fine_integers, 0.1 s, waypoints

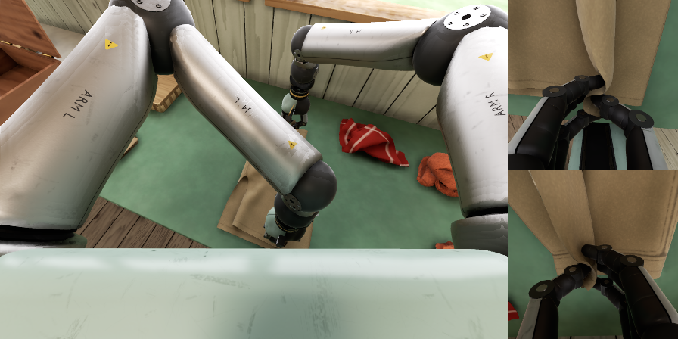R 636 -141 48, -1 0 -100, 34 94 0, 2, tips 0 -11 144, 23 -4 143, 0 9 147, -23 -3 143. L 236 -72 60, 0 1 -100, -35 -94 -1, 0, tips 0 6 143, 23 5 143, 0 -12 149, -23 8 140. Base. Head 0 60. Camera 122 -2 619, 49 0 -87, 0 -100 0
63607,-14080,4786,-5476,-30855,6,205,0,-1098,14371,2303,-439,14343,0,877,14747,-2303,-315,14308,23611,-7243,6029,-30861,5551,62,35,0,599,14264,2303,471,14289,0,-1206,14873,-2303,817,14015,0,0,0,14,10507

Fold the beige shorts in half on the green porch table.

64479,-11950,6969,-5458,-30875,40,0,0,1323,12999,2303,-1080,13907,0,-991,13920,-2303,-910,13970,25317,-2104,10209,-30863,5520,153,23,0,-1578,12922,2303,1099,13935,0,932,13959,-2303,918,13965,-24,-57,4,151,10459
